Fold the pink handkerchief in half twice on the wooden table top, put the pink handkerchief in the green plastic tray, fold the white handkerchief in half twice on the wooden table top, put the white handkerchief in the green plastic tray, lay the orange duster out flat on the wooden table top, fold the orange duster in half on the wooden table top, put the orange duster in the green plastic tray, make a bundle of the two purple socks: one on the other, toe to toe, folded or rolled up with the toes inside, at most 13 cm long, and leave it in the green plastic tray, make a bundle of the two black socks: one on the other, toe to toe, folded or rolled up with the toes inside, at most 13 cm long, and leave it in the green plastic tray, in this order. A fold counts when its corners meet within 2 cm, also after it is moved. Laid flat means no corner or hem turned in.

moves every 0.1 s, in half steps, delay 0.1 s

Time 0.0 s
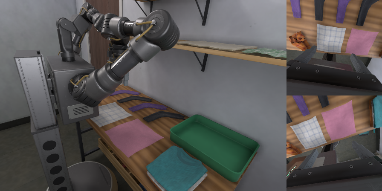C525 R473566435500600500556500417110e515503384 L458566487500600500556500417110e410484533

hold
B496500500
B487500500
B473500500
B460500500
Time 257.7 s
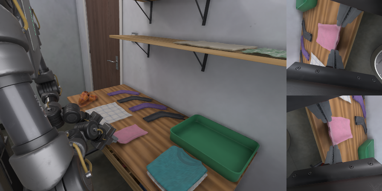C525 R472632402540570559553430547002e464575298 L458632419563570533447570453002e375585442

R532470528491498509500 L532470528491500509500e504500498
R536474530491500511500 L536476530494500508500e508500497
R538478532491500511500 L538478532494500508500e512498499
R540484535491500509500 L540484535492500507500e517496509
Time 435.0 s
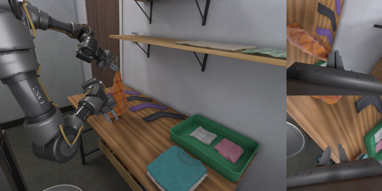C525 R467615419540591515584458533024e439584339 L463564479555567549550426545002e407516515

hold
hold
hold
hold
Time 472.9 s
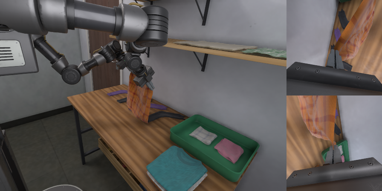C525 R517580451551578536559438552002e506501374 L488574505561577522441562448002e400568462

hold
hold
hold
hold
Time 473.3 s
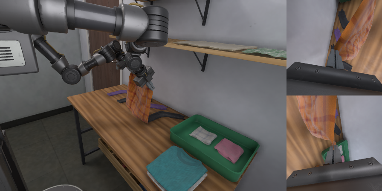C525 R517581451551578536559438552002e506501374 L488574505561577522441562448002e400568462

hold
hold
hold
hold
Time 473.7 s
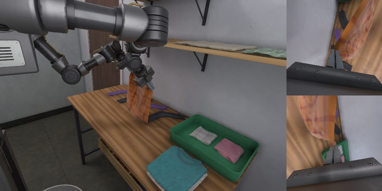C525 R517581451551578536559438552002e506501374 L488574505561577522441562448002e400568462

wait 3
Le494504500
Le488508501
hold
R496502500 L496508502e486510495
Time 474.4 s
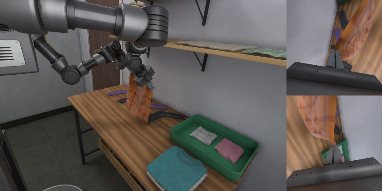C525 R517581451551578536559438552002e506501374 L488574505560577522441561448002e399568462

R492506499 L496520502e485512489
R490508497 L492528501502498500500e485514487
R488510497 L492526499e489512487
R488510495 L488526499e487510489
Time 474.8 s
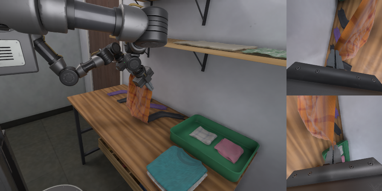C525 R516582451551578536559438552002e506501374 L488577505560577522441562448002e397571460

R486512495 L486526499502498502500
R484514493 L482524495
R483518491 L475526490502498502500
R479520489 L467526484502498502500
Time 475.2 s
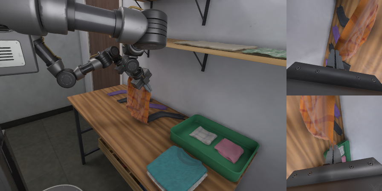C525 R513584450551578536559438552002e505503375 L485582504560577523441562448002e393573458

R477522486e496508506 L463526480502496502500
R475526484e494512506 L461528477502496502500
R473528482e496516502 L459532477
R469532480e494526500 L459536475502498502500
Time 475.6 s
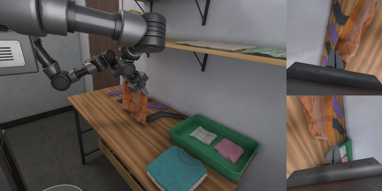C525 R509589447551578536559438552002e505506375 L478588501558577526441562448002e385578459

R469532478 L459538475502498502500
R466534474 L458538473504496502500
R466536474 L458538473
R464538474 L456540471502498504500
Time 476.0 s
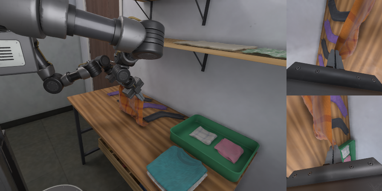C525 R503595443551578536559438552002e504511375 L470595495557577528441562448002e374582458

R464538474 L458542471502498504500
R464538472 L458540471504496504500e453510507
R466538474 L460538471e456508499
R468536474 L462536473502496502500e460508499
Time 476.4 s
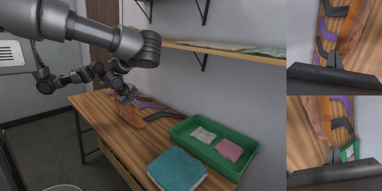C525 R495603438551578536559438552002e502518374 L461603490555578530441562448002e364584459

R469534476 L461536475e465508488
R471532478 L463534476502498502500e469506480
R475530480 L467532478502498502500e471504482
R477526483 L471528480504498502500e475502488
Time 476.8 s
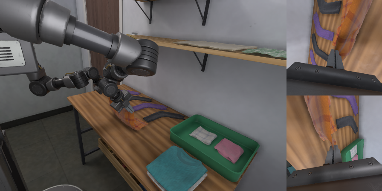C525 R488611433551578536559438552002e500526374 L453611483554578532441562448002e354586455

R479526483 L471528480502498502500e477502488
R481524485 L475524482502498502500e479502487
R483520485 L477522484502498502500
R483518487e492512503 L479520487502498502500
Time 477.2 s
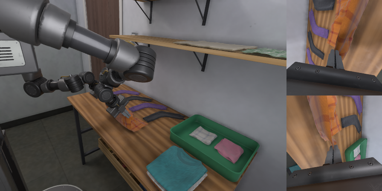C525 R485615430551578536559438552002e498529374 L448616480552578534441562448002e350587453

R485518487 L481518487
R487516491 L483516489
R489516491 L483516489502498502500
R492510494
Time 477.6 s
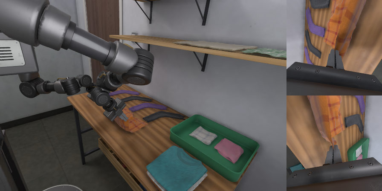C525 R482619427551578536559438552002e497532374 L445619477551579535441562448002e347587451

L496504496
R500500498 L500500500
hold
hold
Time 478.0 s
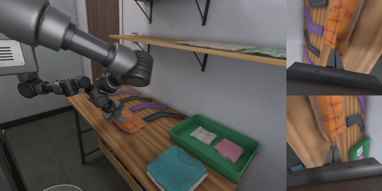C525 R481620427551578536559438552002e497533374 L443621476551579536441562448002e346587450

hold
hold
hold
R498506496 L494506498500502500500
R494512494 L488512493500504500500
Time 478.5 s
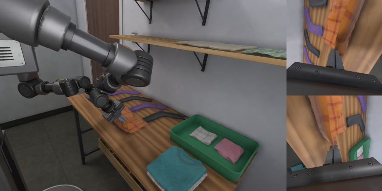C525 R481620426551578536559438552002e496533374 L443621476551579536441562448002e346587450

R489516491 L485518491502506502500
R487516489 L481520491502508502500
R485522487500498502500 L479522489502510502500
R483526485502498502500 L475524486502512502500
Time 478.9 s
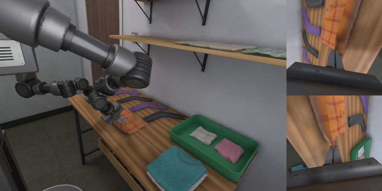C525 R479623425551578536559438552002e496535374 L441624474551579534438561451002e341587451

R479528483 L471530482502514504500
R475530480 L469534480502514504500
R475532478502498502500 L467536480504516504500
R473534478 L465534480504518504500
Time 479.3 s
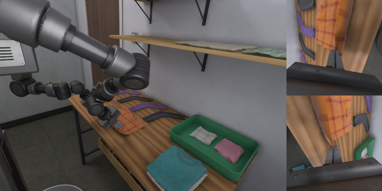C525 R475629422550579537559438552002e494536375 L436629471553579530433561457002e333586452

R475534478502498502500 L465534480504520504500
R473534478502498502500 L467534480506522506500
R477530479 L469532482508522506500
R479526481502498502500 L471528484506522506500
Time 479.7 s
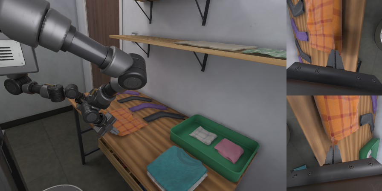C525 R470636418548579539559438552002e491537379 L429636467554580525426560469002e324584455

R481524483e487510511 L475524486506518504500
R483520485e494514496 L477522488506516504500
R485518485500498502500e502522470 L481518489504514504500
R489514487502498500500e507522460 L485516491504512504500
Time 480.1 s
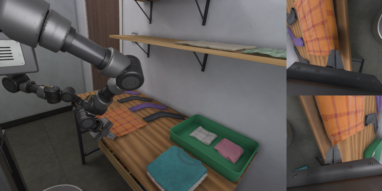C525 R466640415547579540559438552002e489540381 L425641464555581521421559481002e320583458

L490510495
hold
R500498500500500500500
R500500500 L496502504
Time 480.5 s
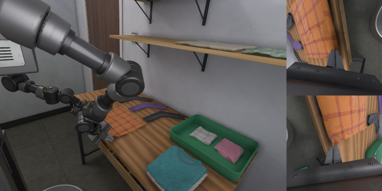C525 R464642413546579541559438552002e489542376 L423642462555581520420558486002e318582459

hold
R502500496
hold
R500500498 L496502504
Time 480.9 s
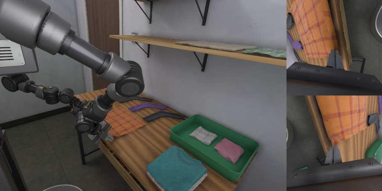C525 R464642413546579541559438552002e490543376 L423642462555581519420558486002e318582459

R496500500 L490502505
R492500501 L484502505
R490500501502500498500 L478502507
R488502501 L474504506502500500500
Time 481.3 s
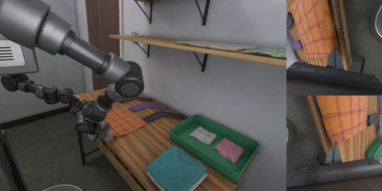C525 R463642414546579541559438552002e489543376 L422643462555581519420558486002e317582459

R488500501 L473504508
R490500501 L475504508
R492500499500500498500 L479502509502498500500
R496502500 L484502507
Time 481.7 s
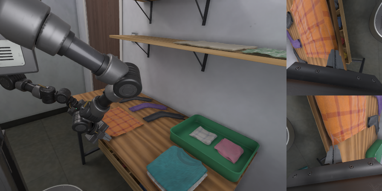C525 R460643415547578542558438552002e487545377 L417643463556580519420559487002e312580461

hold
hold
hold
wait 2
R502494496500502500512 L496498506500500502512
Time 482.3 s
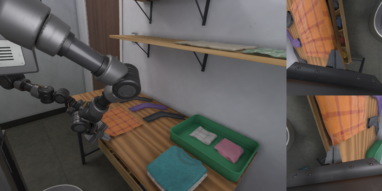C525 R459643415547578542558437552002e487545377 L416643463557580519421559487002e311580461

R504492496 L496496506
R502494498 L498496504
L500498498
hold
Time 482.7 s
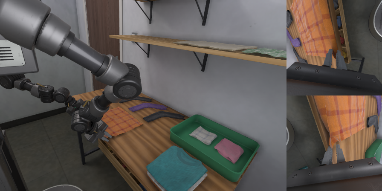C525 R460642414547578542558437551014e488545376 L415642464556581519420559487014e311579462

hold
hold
hold
hold
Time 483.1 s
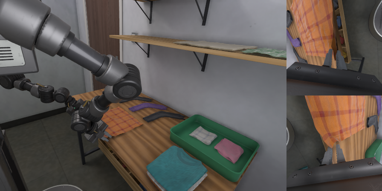C525 R460642414547578541559437551014e488545376 L415642464556581519420559487014e311579462

hold
hold
hold
hold
R494496494500500500505 L492496495500496500505
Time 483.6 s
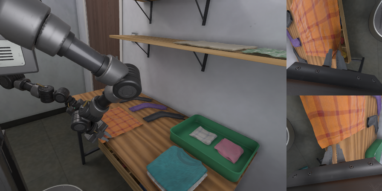C525 R460642414547578541559437551014e488545376 L415642464556581519420559487014e311579461

R489492485500500500512 L483494491500494500512
R483488481 L477490484498492500500
R483486481500500498513 L477486484498488498515
R481480485 L483476487498482494500
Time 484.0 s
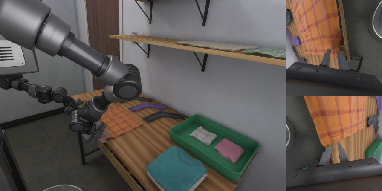C525 R458641412547578541559437551026e488545376 L413641462555581521421559484026e309579459

R483472487502500496505 L485470489499478492505
R483464491504500496500 L489462491499476490500
R482458497504500496504 L491460491499474490504
R484458501e506506476 L492458494499476490500
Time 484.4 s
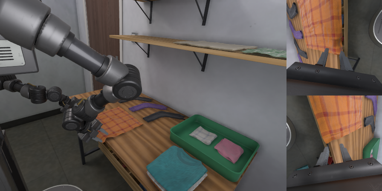C525 R454635409549576543557435551036e488545376 L409635460556578527427562472036e306578450

R488460503502500498500e506512466 L496460496499478492500
R492464503e504514470 L498466498500484494500
R494470506502500498500e502512476 L500472500500486494500
R496482504e499508486 L500482502
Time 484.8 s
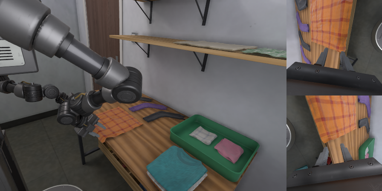C525 R452627410550575544556434550040e489547370 L408627458556575535436566461040e306578439

R498494504500500498503e498502498 L500492502500496498503
Re500500504
R500500500
hold
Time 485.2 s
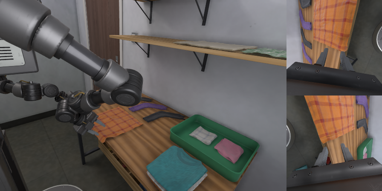C525 R451625410550574544556433549043e489548368 L408625459556574537438567459041e306577436

L500500498
hold
hold
hold
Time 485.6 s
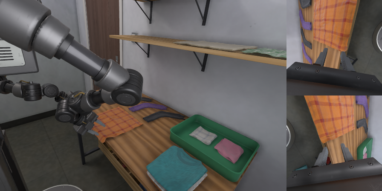C525 R451625410550574544556433549043e489548369 L408625459556574537438567459043e306578436

R511500511500500502496 L511500511498500502496
R523500523498498506491 L523500521496498506491
R532500530495498508500 L534500530494496506500
R534502532494500508495 L536502532494496508494
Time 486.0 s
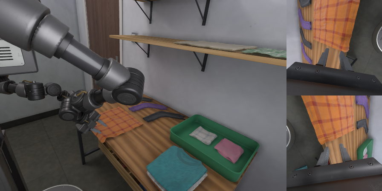C525 R454625413548576543557435550034e490547367 L411625461554576536437565457034e309579436

R538502536493500510500 L540502537494494508500
R541500543493498510493 L544500539491494509492
R547500549493498512500e478544430 L551500545489494509500
R553502553493498512491e461552447 L557502550489492511492
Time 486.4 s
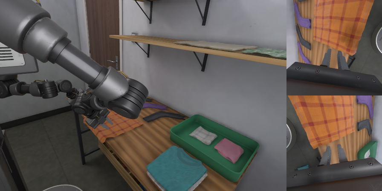C525 R462625421543581540560441554022e491551353 L419625469548581534436559451021e321583438

R560502560491498513500e459546479 L561504556489492513500
R564504562491498515496 L564506558487492513496
R568506566491500515500 L570508563487494513500
R568510568491500513500 L572510565489496511500e603500525
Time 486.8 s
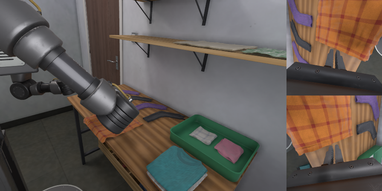C525 R474626433534587535565451558007e484560348 L432626480539587529434549443008e340586444

R572516573491500511500 L576516569491498511500e606494509
R572522571491500509500 L574524567491498509500e606486501
R566528564492500507500 L570530563491500509500e600480504
R558532560494500508493 L563534554492500507492e592478510
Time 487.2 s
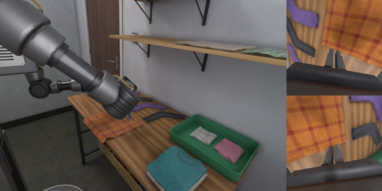C525 R488630447527592529569460561007e484556362 L447630494532592524431540439008e361585447

R547534547494500508500 L549534543494500508500e571480519
R536534536494500506500 L536534532496500506500e549484523
R523530523496500506500 L523530523496500506500e533488522
R513528513496500504500 L513530513496500504500e521492517
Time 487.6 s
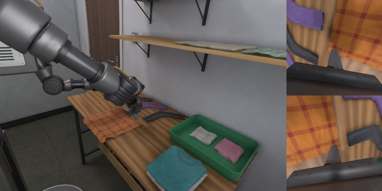C525 R497638457522595524571468563000e481551379 L457638502526595519429532437000e378581452

R508532505 L508532506e509496511
R504534502 L504534502
R502524500 L500522502
L500508500
